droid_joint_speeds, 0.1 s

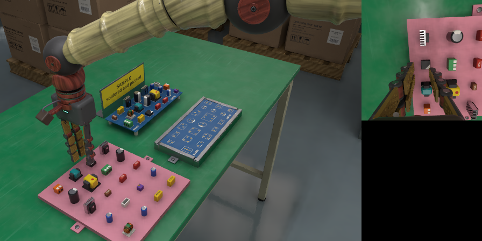R joints -24 89 2 27 0 61 104, 796 346 52, 0 0 -100, -98 -18 0, 28. Torso joints 404. Camera 169 679 659, 53 -60 -60, -74 -67 1

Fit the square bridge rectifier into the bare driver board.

[0.05, -0.36, 0.32, 0.40, 0.00, -0.36, -0.05, 0.78, 0.000]
